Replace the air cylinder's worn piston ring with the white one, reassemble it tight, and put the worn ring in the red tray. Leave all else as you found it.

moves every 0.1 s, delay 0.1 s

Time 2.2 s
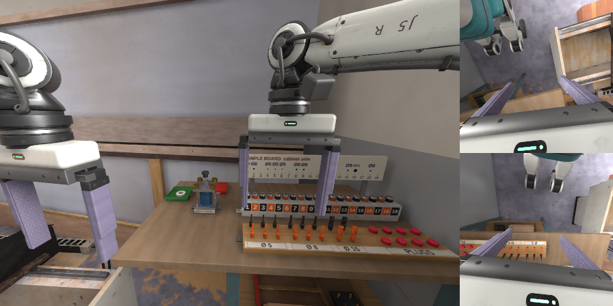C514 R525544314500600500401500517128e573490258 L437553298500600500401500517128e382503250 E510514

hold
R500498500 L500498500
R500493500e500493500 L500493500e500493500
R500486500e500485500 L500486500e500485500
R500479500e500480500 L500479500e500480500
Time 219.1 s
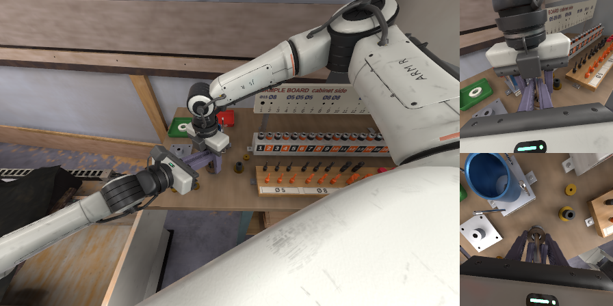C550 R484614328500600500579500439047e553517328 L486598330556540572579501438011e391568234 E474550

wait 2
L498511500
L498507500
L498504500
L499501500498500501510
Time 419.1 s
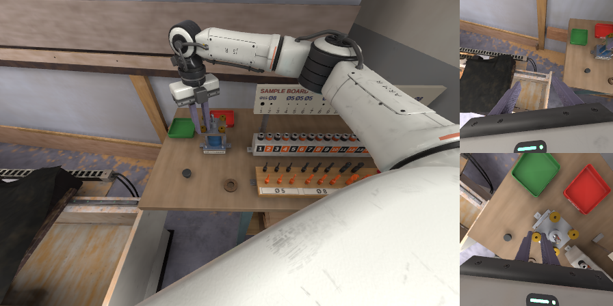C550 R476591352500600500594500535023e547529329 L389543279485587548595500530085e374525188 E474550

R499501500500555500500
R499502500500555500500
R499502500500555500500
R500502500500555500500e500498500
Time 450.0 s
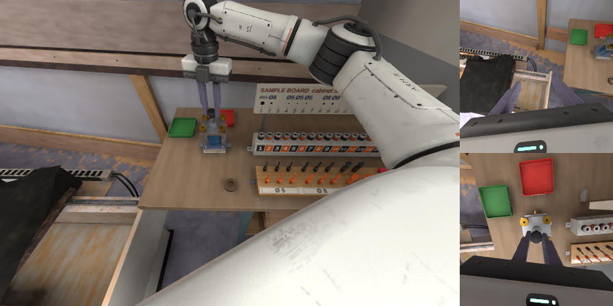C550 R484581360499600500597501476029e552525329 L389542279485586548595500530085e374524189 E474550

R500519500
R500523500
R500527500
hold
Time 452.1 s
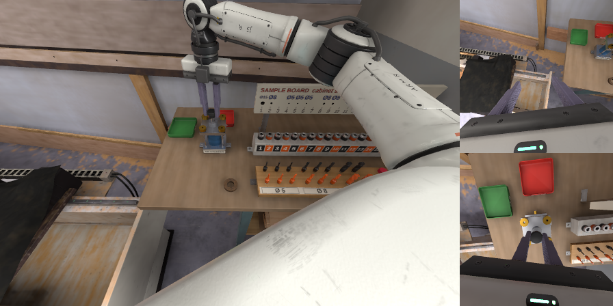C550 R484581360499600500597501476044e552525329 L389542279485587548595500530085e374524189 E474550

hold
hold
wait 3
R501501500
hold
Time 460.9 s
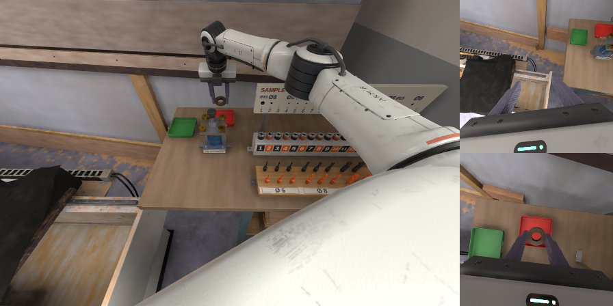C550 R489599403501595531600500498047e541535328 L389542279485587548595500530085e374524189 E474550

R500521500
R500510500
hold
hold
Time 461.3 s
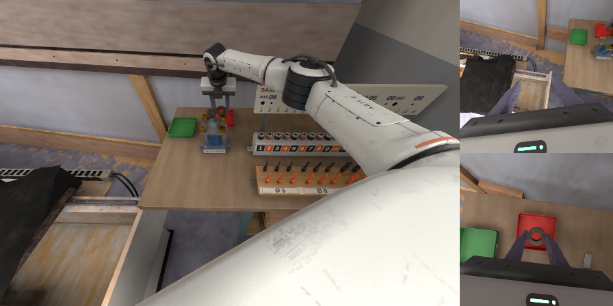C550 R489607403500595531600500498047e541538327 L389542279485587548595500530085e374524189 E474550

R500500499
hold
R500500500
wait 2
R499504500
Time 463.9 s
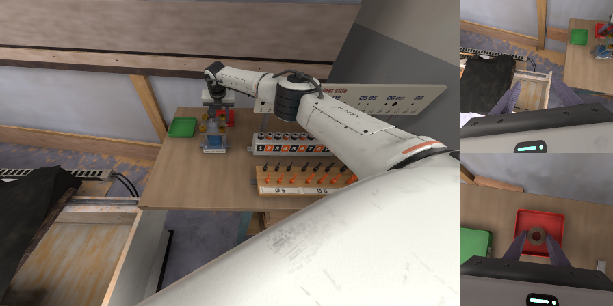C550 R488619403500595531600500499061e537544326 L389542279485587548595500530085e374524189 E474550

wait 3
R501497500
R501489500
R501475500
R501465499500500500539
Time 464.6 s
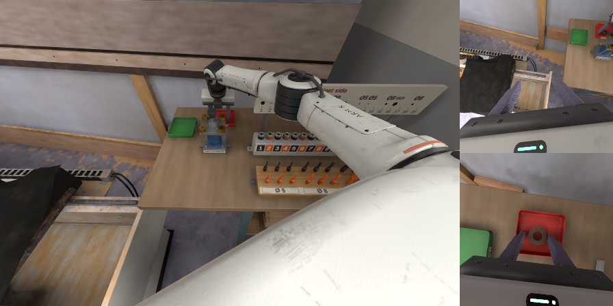C550 R488616403501595531600500499061e538542326 L389542279485587548595500530085e374524188 E474550

R501464497
R502468494
R505466489
R507461485
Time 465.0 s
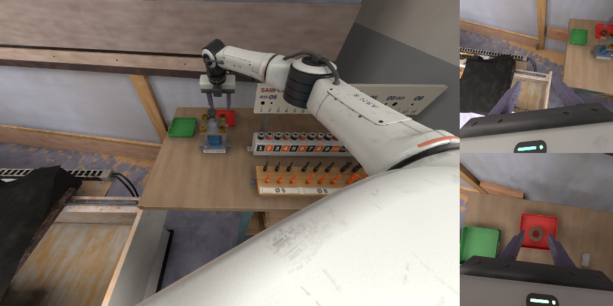C550 R489601401500595531600500499084e545534328 L389542279485587548595500530085e374524188 E474550

R508458483
R508458482
R509458481
R509457482e515476498
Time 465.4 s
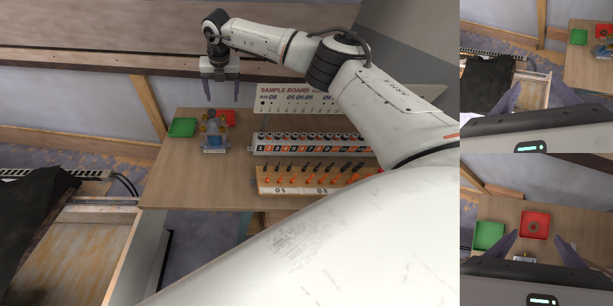C550 R493582393500595531600500499100e554525329 L389542279485587548595499530085e374524189 E474550

R508458483
R507462484
R505473488
R503483492
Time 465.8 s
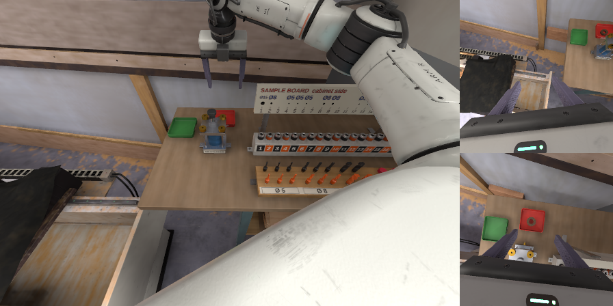C550 R496565386500595531600500499100e559517328 L389543279485587548595500530085e374524188 E474550

R501492496
hold
hold
hold
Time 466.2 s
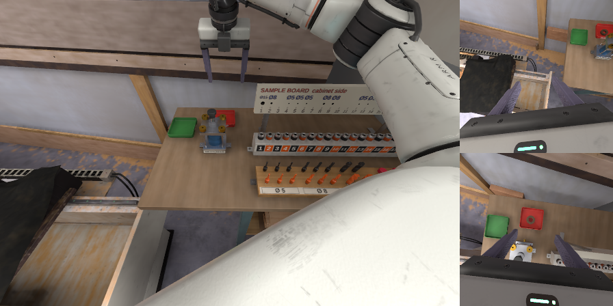C550 R497562385501595531600500499100e559516327 L389543279485587548595500530085e374524188 E474550

hold
hold
hold
hold
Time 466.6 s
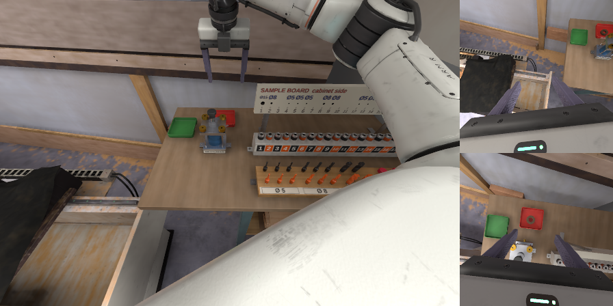C550 R497562385501595531600500499100e559516327 L389543279485587548595500530085e374524188 E474550

hold
hold
hold
hold
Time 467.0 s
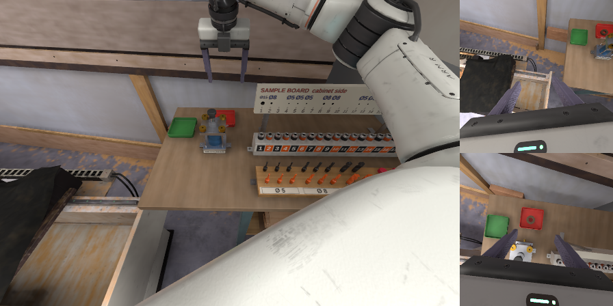C550 R497562385501595531600500499100e559516327 L389543279485587548595500530085e374524188 E474550

done
